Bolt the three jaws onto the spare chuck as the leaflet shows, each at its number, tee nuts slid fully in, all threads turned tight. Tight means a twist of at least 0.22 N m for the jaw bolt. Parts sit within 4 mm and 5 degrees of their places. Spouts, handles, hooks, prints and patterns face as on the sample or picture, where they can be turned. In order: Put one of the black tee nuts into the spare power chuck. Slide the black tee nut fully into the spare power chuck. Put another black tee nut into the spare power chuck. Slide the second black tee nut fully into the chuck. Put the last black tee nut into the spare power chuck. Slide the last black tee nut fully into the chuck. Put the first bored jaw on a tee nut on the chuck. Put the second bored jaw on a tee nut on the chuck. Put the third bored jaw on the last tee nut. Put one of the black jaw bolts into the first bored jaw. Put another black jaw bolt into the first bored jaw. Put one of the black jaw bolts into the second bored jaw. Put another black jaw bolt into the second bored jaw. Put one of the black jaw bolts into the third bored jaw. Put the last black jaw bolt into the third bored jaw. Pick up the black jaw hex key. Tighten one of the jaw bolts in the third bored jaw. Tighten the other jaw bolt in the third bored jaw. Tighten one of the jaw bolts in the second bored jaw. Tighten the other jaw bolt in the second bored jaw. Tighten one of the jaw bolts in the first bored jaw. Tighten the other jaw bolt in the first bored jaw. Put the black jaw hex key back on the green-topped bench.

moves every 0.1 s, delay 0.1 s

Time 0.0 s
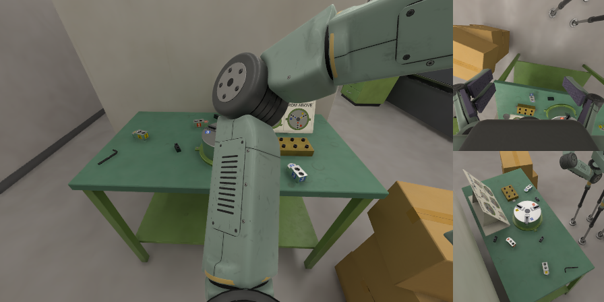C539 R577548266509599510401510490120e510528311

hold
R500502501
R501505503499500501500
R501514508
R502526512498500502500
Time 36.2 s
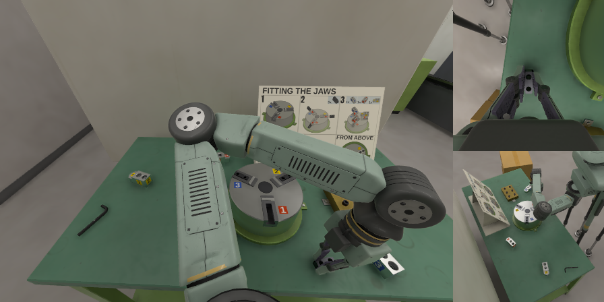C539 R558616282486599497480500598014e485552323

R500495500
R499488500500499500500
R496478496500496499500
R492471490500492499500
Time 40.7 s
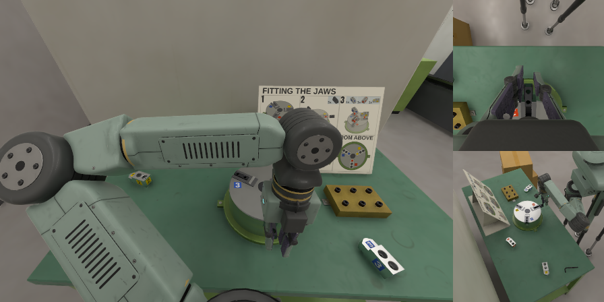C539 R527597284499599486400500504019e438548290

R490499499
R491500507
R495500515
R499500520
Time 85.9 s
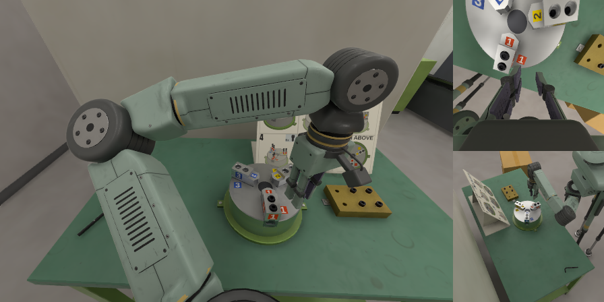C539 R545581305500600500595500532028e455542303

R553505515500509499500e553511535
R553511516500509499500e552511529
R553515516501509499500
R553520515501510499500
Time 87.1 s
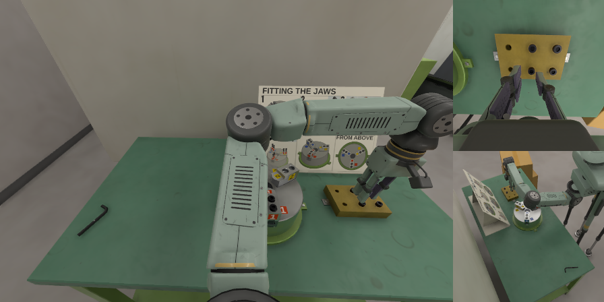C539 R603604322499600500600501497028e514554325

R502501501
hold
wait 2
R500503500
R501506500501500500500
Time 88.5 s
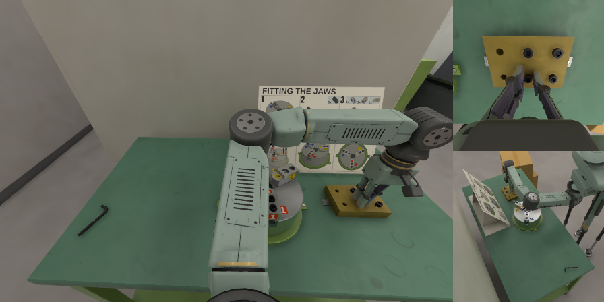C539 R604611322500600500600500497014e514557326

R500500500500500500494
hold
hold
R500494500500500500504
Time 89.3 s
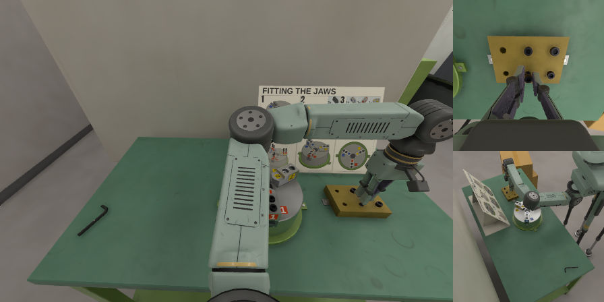C539 R604602322500600501600500497013e514552324

R489455503500504500500
R478456506500507500500
R467460509500510500500
R457468512500513500500
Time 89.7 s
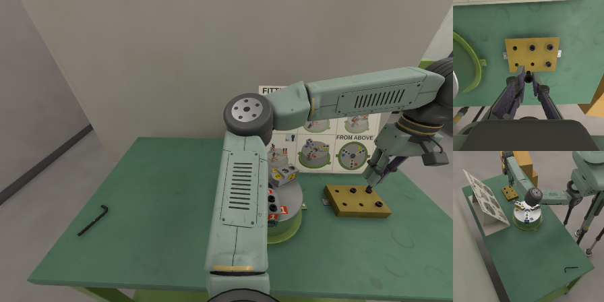C539 R597583324501600501599500489013e508545322

R450475513499516501500
R447485514499517501500
R446492515500517501500
R447499514500517501500e455509495
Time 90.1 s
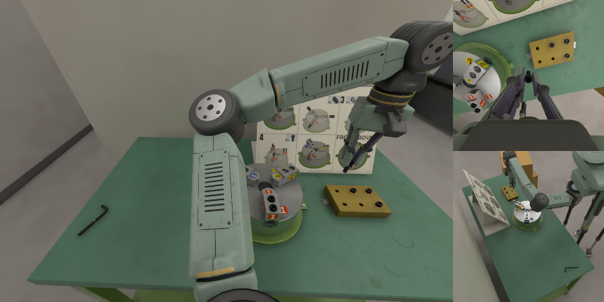C539 R576574330501600500594499466013e489547321

R450504513500516501500e454501488
R457507512500514501500e460502488
R464508510500511501500e467502488
R476508507499507500500e477499490
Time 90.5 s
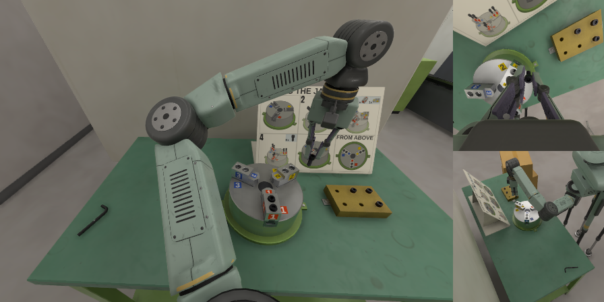C539 R558575334501600501585500448013e475548318

R485505503500504500500e485495491
R494502501500502500500e494496495
R498501500500501501500
R500500501
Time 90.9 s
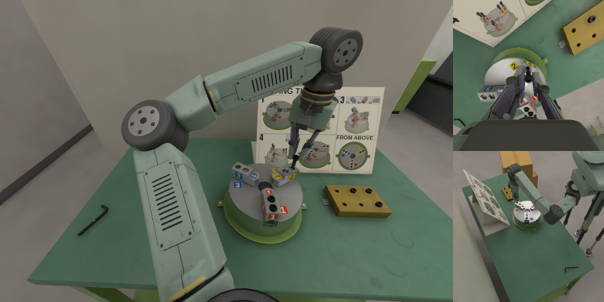C539 R550577336501600500581500442013e468547314

hold
hold
hold
R500502500
R500505500
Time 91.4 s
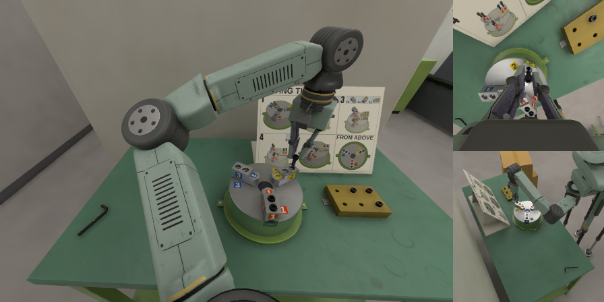C539 R550577337500600500581500441013e468546314

R500510500
R500513501
R500514501
R500515500500500499500
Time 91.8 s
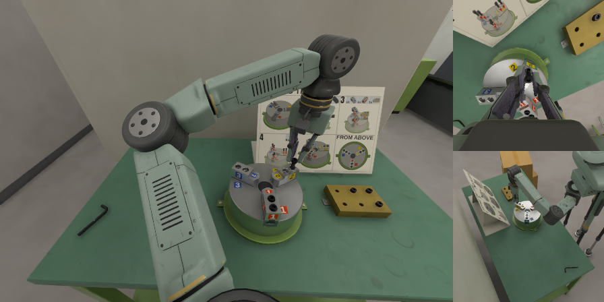C539 R550581337500600500581500441013e467548315

R500512500
R500510500
R500506500
R500504500
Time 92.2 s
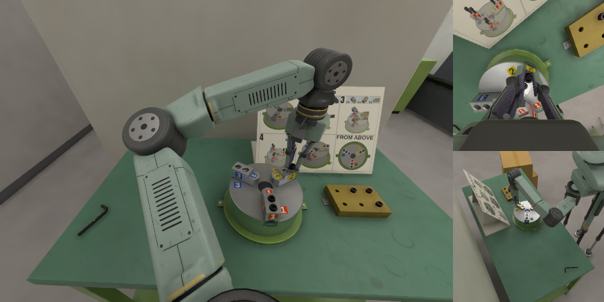C539 R550586337501600500581500441013e466551315

hold
hold
R500501500500500500510
R500501500500500500507
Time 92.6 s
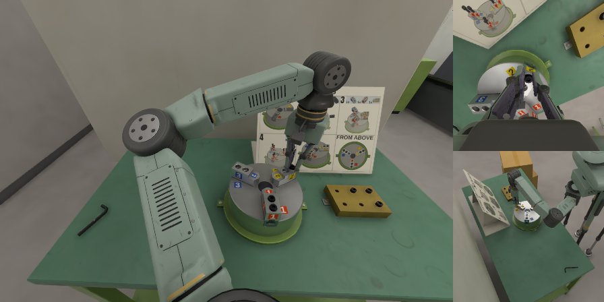C539 R550587337501600500581500441013e466552315

hold
hold
hold
hold
R499497500
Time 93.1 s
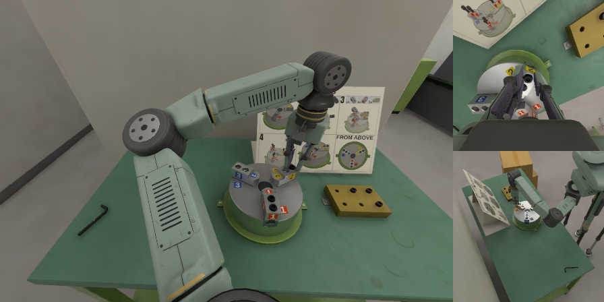C539 R550587337501600500581500441020e466552316

R500493500
R505488500500501500500
R511487499500503500500
R522490498500505500500
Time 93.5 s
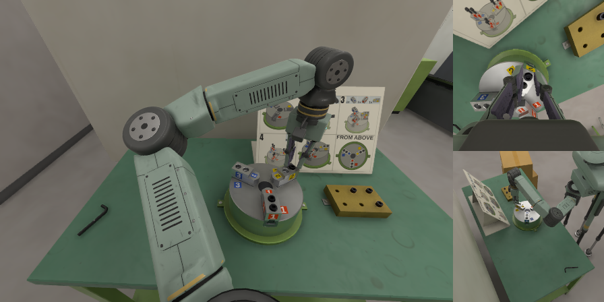C539 R551584337501600500581500441021e467551316

R532494498500508500507
R542502497500511501500
R549509496500512501500
R553517496500513500500
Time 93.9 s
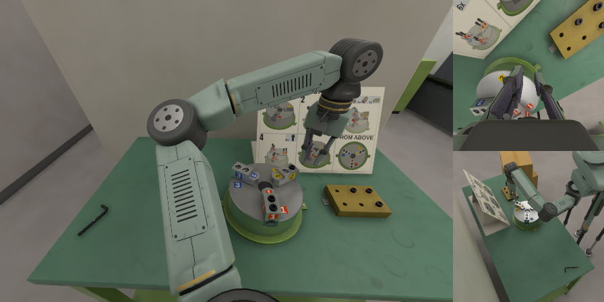C539 R566582335500600500572500430027e485549321

R553524496500513499500
R551531496500513499500
R549535496501512499500
R544533497501510499500
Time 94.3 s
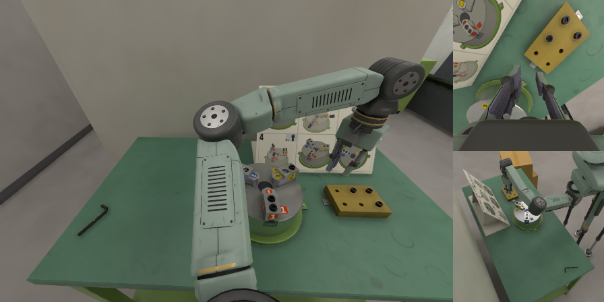C539 R586591334499600499559500419028e499553325

R534527498500508499500
R524519498500506499500
R514511499501504500500
R506505500
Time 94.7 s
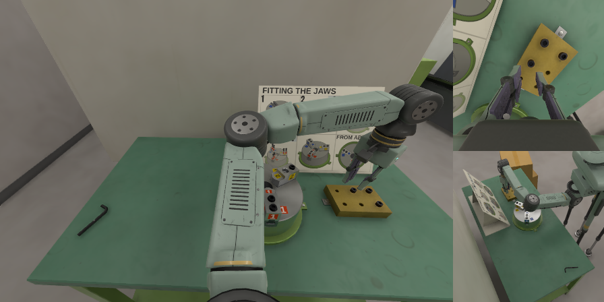C539 R601603333499600499548500412028e513559327

R501502500500500499500
hold
hold
hold
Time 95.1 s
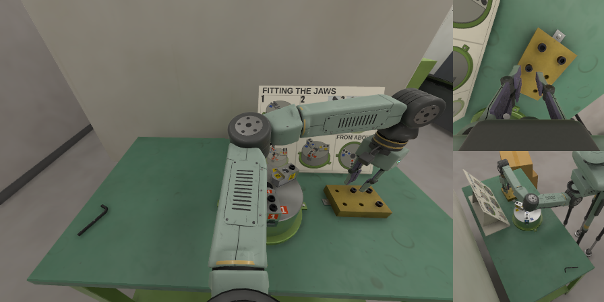C539 R603604333500600500547500412028e514559327

R500502500
R500505500
R500510500
R500513500
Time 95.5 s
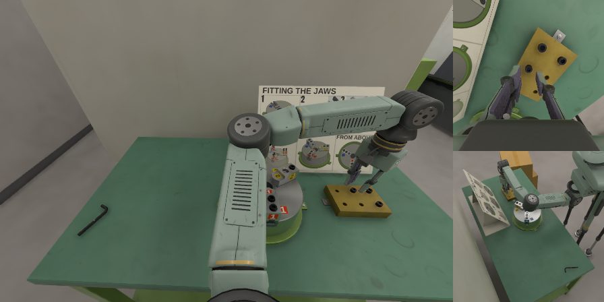C539 R603607332500600500547500412028e514561327

R500511500
R500508500500500500482
hold
R500502500
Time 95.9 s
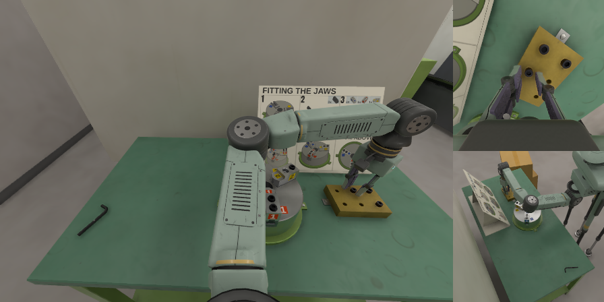C539 R603610333500600500547500412020e514562327

hold
hold
R500500500500500500494
hold
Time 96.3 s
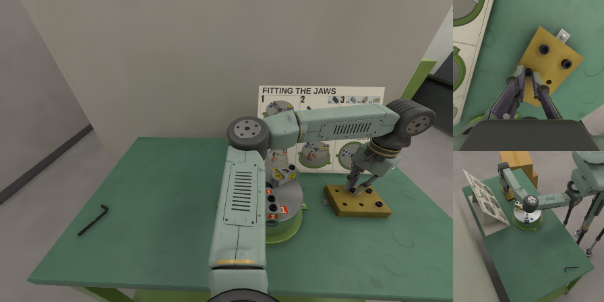C539 R603610333500600500547500412014e513562327

hold
R500494500500500500504
R500486500
R500473499
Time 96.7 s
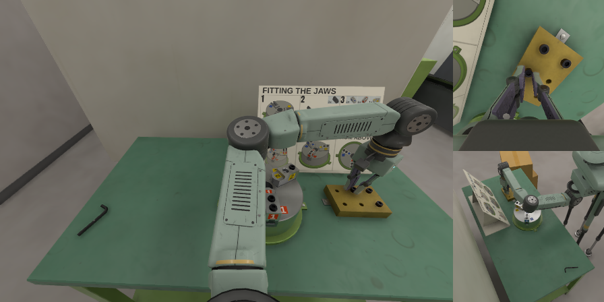C539 R603608333500600500547500412013e514561327

R499463499e502479494
R495457500500499500500e499476493
R488456500500498500500
R475457500500495500500
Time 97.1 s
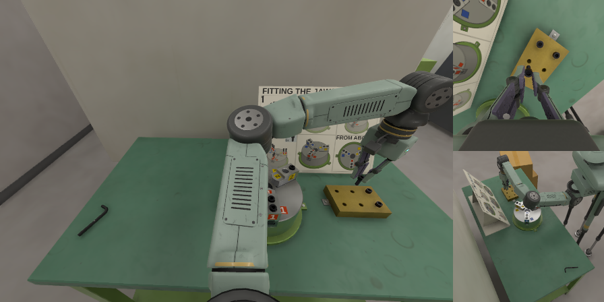C539 R601593332500600500548500412013e514555325

R463460500500492500500
R451467500500489500500
R444474499500488501500
R440482499499487501500
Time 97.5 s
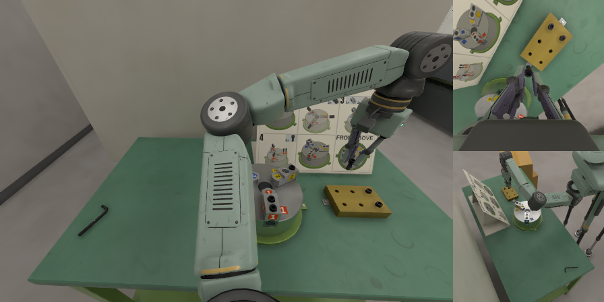C539 R581576332501600501561500421013e496545322

R440489499499487501500
R439495499499487501500
R443499499499487501500e448501482
R451501499499489501500
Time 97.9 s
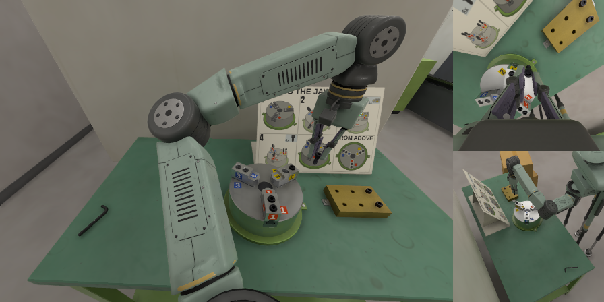C539 R559573332501600501573500432013e479545318

R460502499500491501500
R474506500500494500500
R484510500
R493509500499498501500
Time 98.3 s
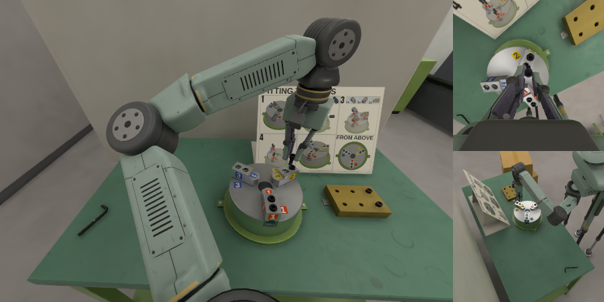C539 R543575331501600500581500441013e462548311

R498506500
R500503500500500500500
hold
hold
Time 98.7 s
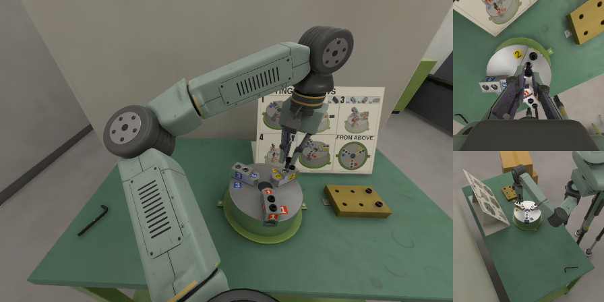C539 R543577331500600500581500441013e461548311

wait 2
R500502500
R500505500
R499510500
R499514500
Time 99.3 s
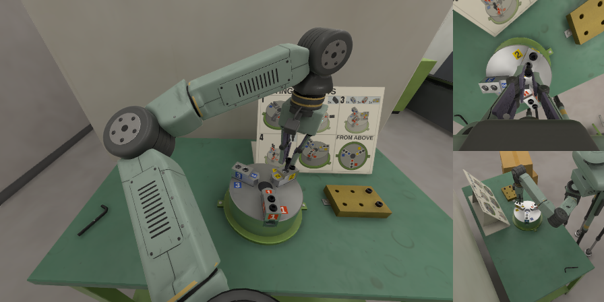C539 R543578331500600500581500441013e460550311

R500515500
R500514500
R500512500
R500510500
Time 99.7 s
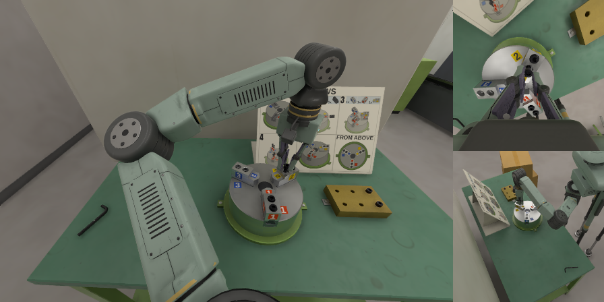C539 R542584331500600500581500441013e459553312

R500507500
R500504500
hold
hold
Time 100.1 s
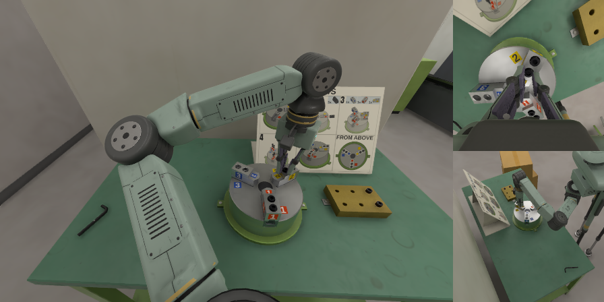C539 R543587331500600500581500441013e459554312

R500500500500500500510
R500500500500500500507
hold
hold
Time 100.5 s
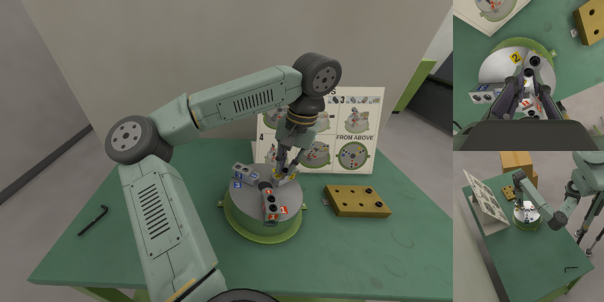C539 R543587331500600500581500441021e459554312

hold
hold
R500496500
R501491500
R506487500500499500500
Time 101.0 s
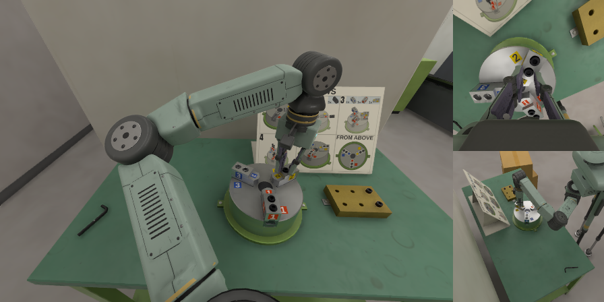C539 R543585331500600500581500441021e459553312

R513487500500497500500
R524491500500494500500
R536496500500491500507e530484508
R548500500500489500500e540482510
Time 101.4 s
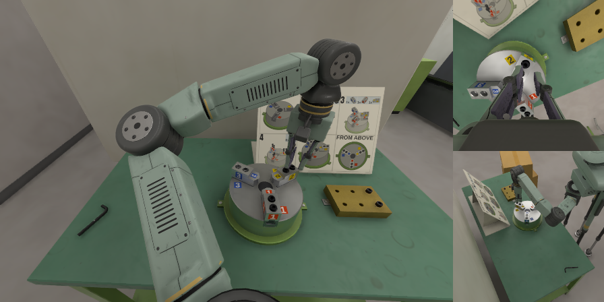C539 R550581331500600500585500447021e465549314

R557502500500487500500
R560507500500486500500
R560513500500486499500
R562520500501486499500
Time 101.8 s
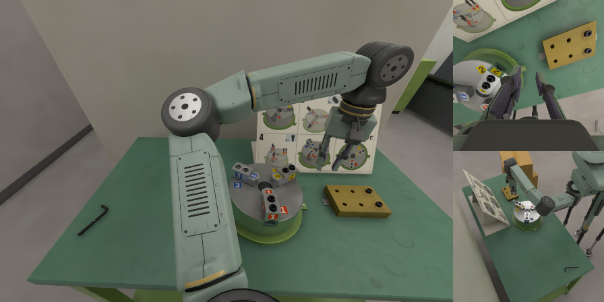C539 R578584331499600499594500466028e491543320

R561526500501486499500
R561531500501486499500
R558534500500486499500
R550531500500488499500
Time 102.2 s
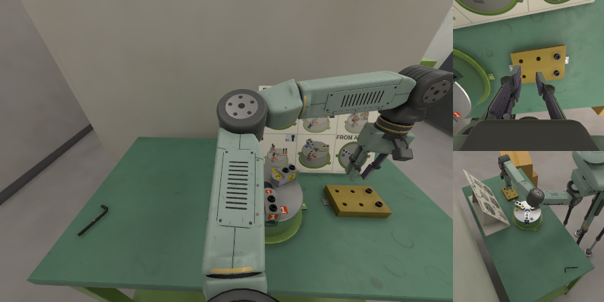C539 R603596331499600499599501486028e514547322

R540525500501491499500
R526517500501494499500
R516511500
R508505501500498499500
